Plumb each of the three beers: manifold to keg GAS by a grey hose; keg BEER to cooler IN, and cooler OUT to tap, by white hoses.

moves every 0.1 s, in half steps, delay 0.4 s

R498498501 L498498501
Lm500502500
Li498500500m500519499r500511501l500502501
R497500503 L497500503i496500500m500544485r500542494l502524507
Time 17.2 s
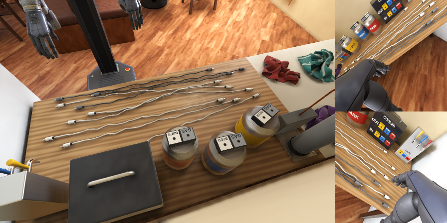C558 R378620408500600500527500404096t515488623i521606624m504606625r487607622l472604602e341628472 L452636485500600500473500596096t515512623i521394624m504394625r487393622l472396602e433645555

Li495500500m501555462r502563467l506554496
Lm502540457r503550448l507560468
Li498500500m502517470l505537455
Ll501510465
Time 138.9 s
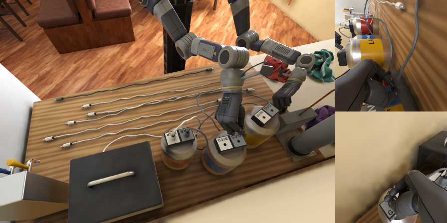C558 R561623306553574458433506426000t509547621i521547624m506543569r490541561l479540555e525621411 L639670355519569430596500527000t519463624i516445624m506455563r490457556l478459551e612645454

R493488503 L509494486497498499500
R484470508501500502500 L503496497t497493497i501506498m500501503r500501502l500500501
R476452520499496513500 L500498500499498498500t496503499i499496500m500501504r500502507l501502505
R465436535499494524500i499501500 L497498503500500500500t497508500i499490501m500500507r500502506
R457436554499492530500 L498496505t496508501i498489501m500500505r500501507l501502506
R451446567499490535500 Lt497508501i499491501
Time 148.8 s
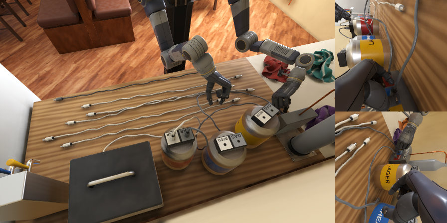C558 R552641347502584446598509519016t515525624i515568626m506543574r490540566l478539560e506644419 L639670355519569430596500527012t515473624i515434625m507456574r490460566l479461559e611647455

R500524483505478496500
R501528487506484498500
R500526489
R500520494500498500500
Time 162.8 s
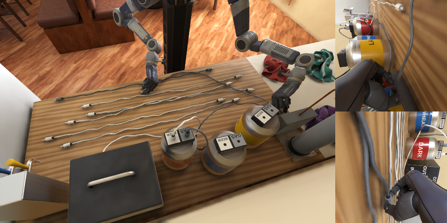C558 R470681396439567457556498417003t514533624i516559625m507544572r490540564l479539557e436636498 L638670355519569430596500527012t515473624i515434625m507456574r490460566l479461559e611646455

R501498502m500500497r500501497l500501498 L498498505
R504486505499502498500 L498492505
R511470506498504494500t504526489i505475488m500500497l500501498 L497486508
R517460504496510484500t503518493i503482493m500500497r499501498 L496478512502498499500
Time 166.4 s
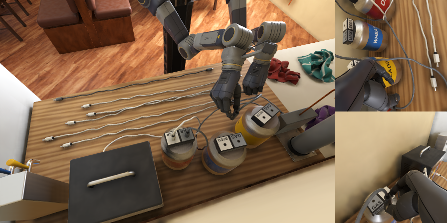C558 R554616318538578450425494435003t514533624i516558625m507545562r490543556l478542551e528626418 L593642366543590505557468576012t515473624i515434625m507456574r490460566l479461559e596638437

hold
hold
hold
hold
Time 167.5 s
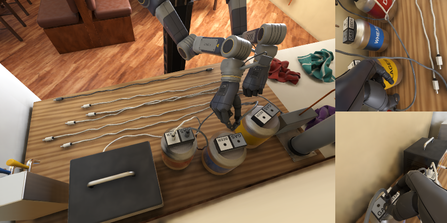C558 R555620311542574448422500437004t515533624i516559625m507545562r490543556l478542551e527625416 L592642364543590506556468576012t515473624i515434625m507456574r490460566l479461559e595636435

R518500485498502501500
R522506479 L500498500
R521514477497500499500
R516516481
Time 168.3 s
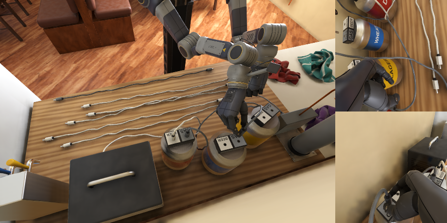C558 R560622306541574447422499438004t515533624i516559625m507545562r490543556l478542551e527622413 L592642364543590506556468576012t515473624i515434625m507456574r490460566l479461559e595636435

hold
hold
R499500503
hold
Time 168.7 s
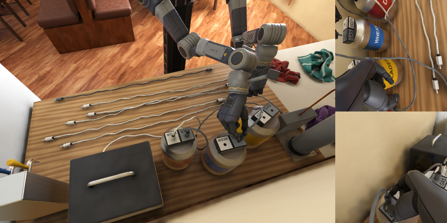C558 R561625304542574447422499437004t515533624i516559625m507545562r490543556l478542551e527621412 L592642364543590506556468576012t515473624i515434625m507456574r490460566l479461559e595636435

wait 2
R498500501
R498504501
R498504501
R498506501
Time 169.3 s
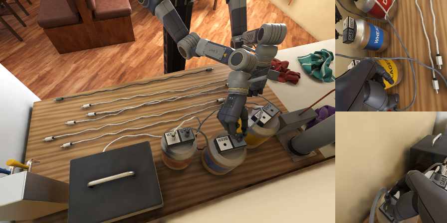C558 R561625304542574447422499437004t515533624i516559625m507545562r490543556l478542551e527621412 L592642364543590506556468576012t515473624i515434625m507456574r490460566l479461559e595636435

R497504499
R497502499
R500500500
R503500501
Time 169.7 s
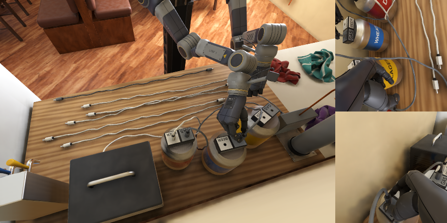C558 R561626304542574447422499437004t515533624i516559625m507545562r490543556l478542551e527621412 L592642364543590506556468576012t515473624i515434625m507456574r490460566l479461559e595636435

R500500500
R494502500501500502500
R491502504
R492502507t501516494i502486495
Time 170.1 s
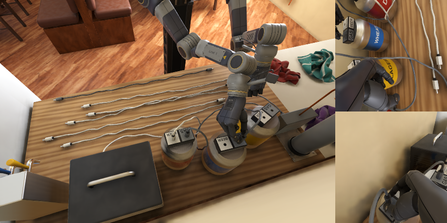C558 R561627303542573446422499438004t515533624i516559625m507545562r490543556l478542551e526621412 L592642364543590506556468576012t515473624i515434625m507456574r490460566l479461559e595636435

R497502510t501519493i503483494
R502502510498500501500t501522492i503480492
R506502509t502524490i504477490
R508500503t502522491i504479491
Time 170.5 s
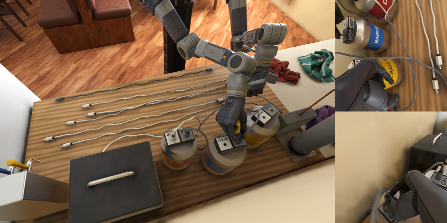C558 R560627303541574447422498438004t516533624i516559625m507545562r490543556l478542551e526622412 L592642364543590506556468576012t515473624i515434625m507456574r490460566l479461559e595636435

R506500498t502514495i503487495
R502500495t503512496
R498500494i501487495
R494500496t504513496
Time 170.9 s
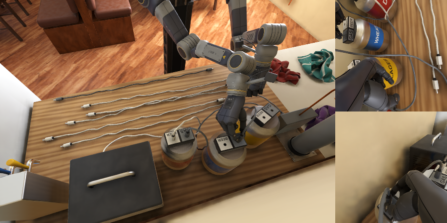C558 R561628304541574446422497438003t515534624i517559625m507545562r490543556l478542551e526623413 L592642364543590506556468576012t515473624i515434625m507456574r490460566l479461559e595636435

R492504501499500503500t504515495i501486495
R493506505497500503500t504519494i502483494
R496510506495500504500t503522492i503480492
R498514505496500506500t503524491i504477491
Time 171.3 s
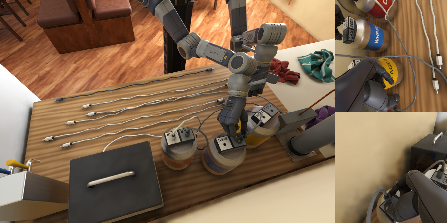C558 R562628303541574446422497437004t514533624i517559625m507545562r490543556l478542551e526622412 L592642364543590506556468576012t515473624i515434625m507456574r490460566l479461559e595636435

R499518503496500506500t503527489i504474488
R499520503498500505500t503529487i506472486
Rt502529487
R498510501t501529487
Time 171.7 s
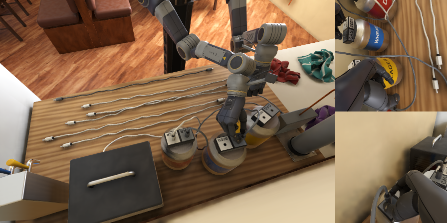C558 R561629304539573444422493437004t517533624i517559625m507545562r490543556l478542551e526624413 L592642364543590506556468576012t515473624i515434625m507456574r490460566l479461559e595636435

R497504499505500496500
R497496499508500493500
hold
Rt501526489i505474488
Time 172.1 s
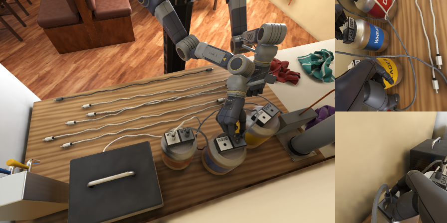C558 R561630304537573442423490438003t518534624i516559625m507545562r490543556l478542551e525625414 L592642364543590506556468576012t515473624i515434625m507456574r490460566l479461559e595636435

Rt500521492i504478491
R499498503t500520493i504480492
Rt499513496i502487495
hold
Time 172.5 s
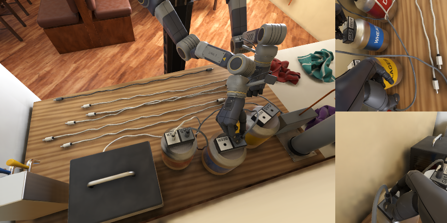C558 R561629304539574445422494437003t517534624i516559625m507545562r490543556l478542551e526624413 L592642364543590506556468576012t515473624i515434625m507456574r490460566l479461559e595636435

Rt501517494i501484494
Rt501510497i501490497
Rt501504499i501497499
R496498501502500499500t500499500i500501500
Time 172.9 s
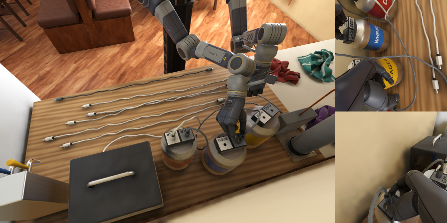C558 R561629304539574445422494437004t515533624i517559625m507545562r490543556l478542551e526624413 L592642364543590506556468576012t515473624i515434625m507456574r490460566l479461559e595636435

R498496501505500496500t500498500i500502500
R498492501504500494500i500502500
R498480501503500497500
R498468501503500497500
R499468503
R499476503
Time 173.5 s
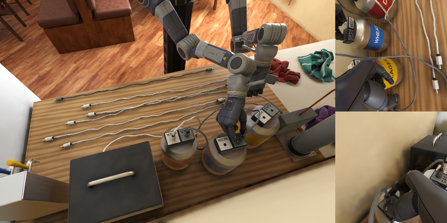C558 R561629304540574446422497437007t515531624i517561625m507545562r490543556l478542551e526623413 L592642364543590506556468576012t515473624i515434625m507456574r490460566l479461559e595636435

R499486503
Ri499501500m500499504r500499502l500499501
Rm500499506r500498506l501498505
Rt500504500i499496500m499499511r500497510l501498509
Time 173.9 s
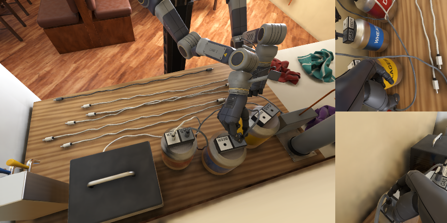C558 R561624304542574448422500437009t514529624i517562625m507545562r490543556l478542551e527620411 L592642364543590506556468576012t515473624i515434625m507456574r490460566l479461559e595636435

hold
Rt500504500i500495500
Rt500501500l500500501
Rt501505498i501495498m500500499r500501499l500500499
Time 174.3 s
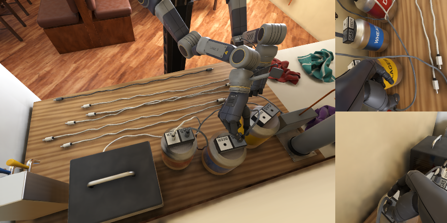C558 R561623304542574448422500437008t515530624i516563625m507544566r490542558l478540552e527619411 L592642364543590506556468576012t515473624i515434625m507456574r490460566l479461559e595636435

Rt501508498i501492497m500500497r500500497l500500497
Rt501507498r500500497l501500497
Ri501496499m500500497r500500497
R497500503i501495498m500500497r500500497l501501498
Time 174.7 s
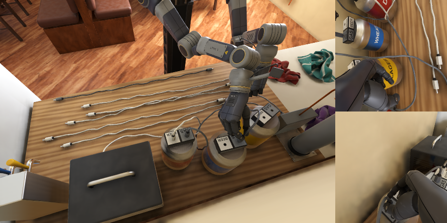C558 R561622304542574448422500437002t515533624i516558626m506544574r490540566l479539560e527619411 L592642364543590506556468576012t515473624i515434625m507456574r490460566l479461559e595636435

R499506503t501506498m500500497r500500497l500500498
R498512501m500500497r500500497l500500498
R496518501t500507498i500494498m500500497r500501497l500500498
R497526503m500500497l500501498
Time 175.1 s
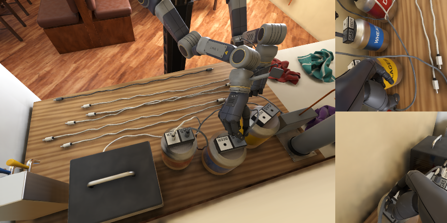C558 R561623304542574448422500437000t515536624i516555624m506544571r490540563l479539557e527619411 L592642364543590506556468576012t515473624i515434625m507456574r490460566l479461559e595636435

R499532503m500500497r500501498l500501498
R499538503m500500497l500501498
R497542503
R497548503i501495499m500501498r499501499l500501499
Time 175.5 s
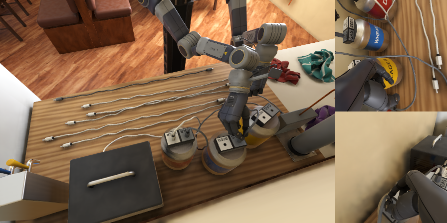C558 R561623304542573447422500437000t516536623i517554624m506544567r490540559l479540554e527620411 L592642364543590506556468576012t515473624i515434625m507456574r490460566l479461559e595636435

R501554502
R501556502
R498556501t498508498r500502499
hold
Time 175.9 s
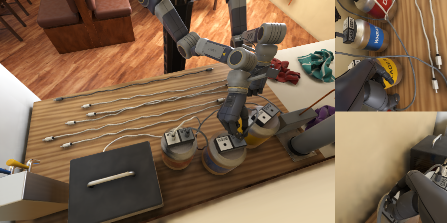C558 R561624304543572445422499437000t517535624i517553624m506544564r490541557l478541552e526622412 L592642364543590506556468576012t515473624i515434625m507456574r490460566l479461559e595636435

R497554503
R498552505
R499546509
R503544514
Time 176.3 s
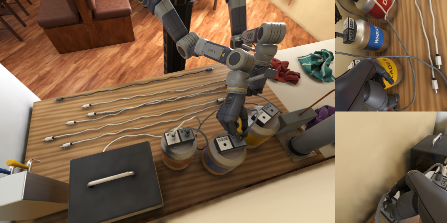C558 R560624304543571445422498437000t519535624i518553624m506545563r490542556l478542551e526622412 L592642364543590506556468576012t515473624i515434625m507456574r490460566l479461559e595636435

R505546513
R506546510
R504546509
R502546510
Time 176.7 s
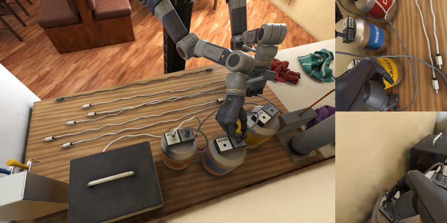C558 R560625303543571445422498437000t520536624i518555625m506545563r490543556l478542551e526623412 L592642364543590506556468576012t515473624i515434625m507456574r490460566l479461559e595636435

L500500500
R502546510
hold
R502546510
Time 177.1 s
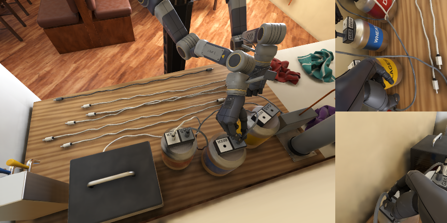C558 R560625303543571444422498437000t520537624i518556625m506545563r490543556l478542551e526622412 L592642364543590506556468576012t515473624i515434625m507456574r490460566l479461559e595636435

hold
hold
hold
R501528508507500502500
R500512506503500501500t496502499i499495498m500500502r500499502l500500501
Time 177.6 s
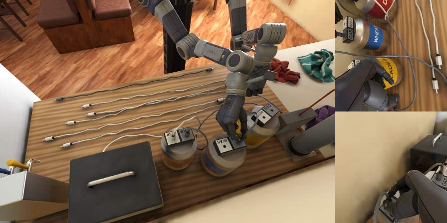C558 R560625303543571444422498437000t520537624i518556625m506545563r490543556l478542551e526623412 L592642364543590506556468576012t515473624i515434625m507456574r490460566l479461559e595636435

R501504504t496496500i498503499m500498506r500499504l501498505
R500494506500500500500t497491501i498508500m500497508r500496507
R492482514500500500500t497491501i498509501m500499508r500498507l501498506 L497498508499498498500
R486466518501500502500i499508501r500499505 L494498511497496499500
R479448523506496509500i499503500m500500502r500501503e513482499 L491498510497494497500
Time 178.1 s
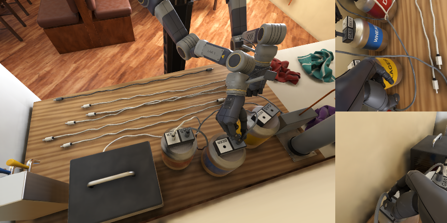C558 R560625303543571444422498438000t518537624i517557625m506545563r490543556l478542551e526623412 L592642364543590506556468576012t515473624i515434625m507456574r490460566l479461559e595636435

R472436526509494518500m500500502r500500502l500500501 L493498509496492495500
R458434525512492525500i500499500l500500501 L491498510493490494500
R447438523515490528500 L490498513493488494500
R435444519516488530500 L487496516493486492500
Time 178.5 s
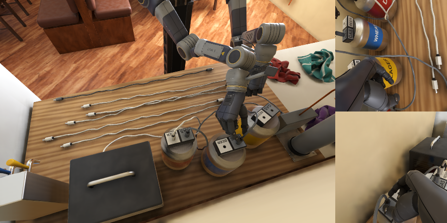C558 R558620305541572445422497437012t515528624i515567626m506543573r490540565l479539558e527622413 L592642365543590506554468578012t515473624i515434625m507456574r490460566l479461559e595637436

R422452516514486531500 L486496518491484493500
R413464513514486531500 L482496520491484493500
R410472512514486531500 L481496523492484490500
R406486511514486531500 L480496525492484490500
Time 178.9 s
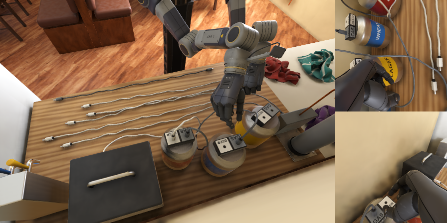C558 R550608310532583454427490432012t515527624i515566626m506543574r490540566l479539559e528617410 L590642367546588506548469582012t515473624i515434625m507456574r490460566l479461559e594639437

R403500510512486530500 L478494526492484490500
R402512508512484530500 L477494528492484490500
R403520510512484530500 L475492529490484491500
R404528512511486528500 L476492531491482493500
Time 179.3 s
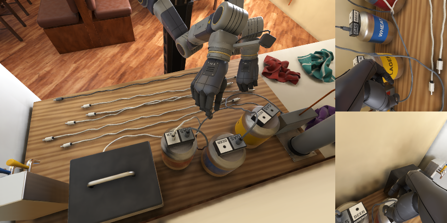C558 R531600313515593466438482424012t515527624i515566626m506543574r490540566l479539560e523613405 L587641371551586506535473590012t515473624i515434625m507456574r490460566l479461559e591642440

R406534513510486526500 L475494534493484492500
R407536515510486524500 L473492534492484490500e477506507
R408540517508484525500 L471490535492484490500e441516519
R409542519508484525500 L470492538494484490500e416522531
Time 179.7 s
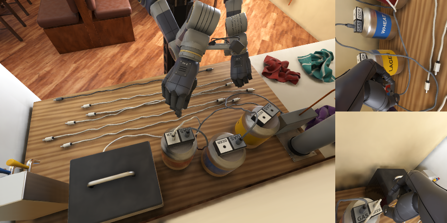C558 R509602315497597475452477415012t515527624i515566626m506543574r490540566l479539560e515617401 L582639376556582507522477595012t515473624i515434625m507456574r490460566l479461559e588644442

R409542519510486524500 L469494540494484490500e417520535
R410544518510484524500 L469492542492484490500e428514537
R412546517508484527500 L472492539491484488500e437510538
R413544519508484527500 L483496528491484488500e456506530
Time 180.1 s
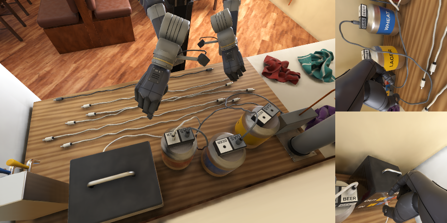C558 R488610318481596481467475409012t515527624i515566626m506543574r490540566l479539560e505627402 L576637383560579509508483598012t515473624i515434625m507456574r490460566l479461559e581647445

R414544521510482524500 L494502513494484490500e474504521
R414546521510480524500 L513510490494484490500e484502513
R415546518508480527500 L528514472492486490500e492502507
R417544520509480529500 L532514466493488494500
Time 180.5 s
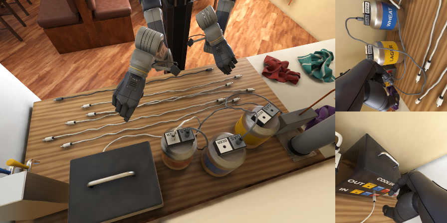C558 R467620321465592484483477404012t515527624i515566626m506543574r490540566l479539560e495636405 L570636392565575512495488599012t515473624i515434625m507456574r490460566l479461559e564650453

R422542520509480529500 L531514469496490495500
R427536518508480527500 L528512474496492495500
R434530517508480527500 L525510475496494495500
R444526516508480525500 L522510479496494495500
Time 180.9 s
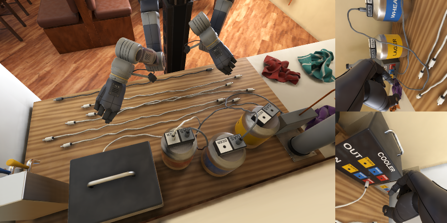C558 R446631325450585484502482402012t515527624i515566626m506543574r490540566l479539560e485644412 L572637390569571516483495598012t515473624i515434625m507456574r490460566l479461559e560651456

R451520513506482521500 L518510485496496495500
R454516514505488513500 L513508490497496497500
R458512512503494507500 L507510495497496497500
R467508509 L502508499
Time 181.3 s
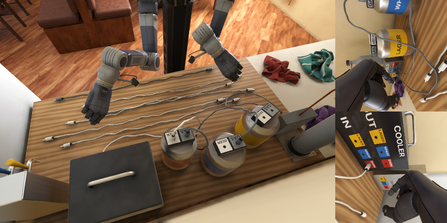C558 R429639329436574480520491402012t515527624i515566626m506543574r490540566l479539560e478649418 L578640384570568519476498597012t515473624i515434625m507456574r490460566l479461559e562650454

R479504506 L500506504
R491500506
hold
hold
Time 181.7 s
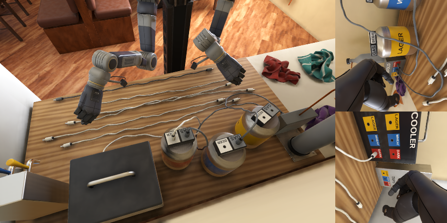C558 R418643331430567477530498405012t515527624i515566626m506543574r490540566l479539560e474651422 L580642381572567520473501596012t515473624i515434625m507456574r490460566l479461559e563650454

R501498502
hold
hold
R501496504
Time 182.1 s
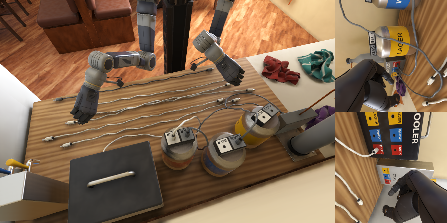C558 R415644331430567477530498405012t515527624i515566626m506543574r490540566l479539560e473651422 L580643381572567520473501596012t515473624i515434625m507456574r490460566l479461559e563651455

R503496503 L503500503
hold
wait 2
B501496500
B503486500
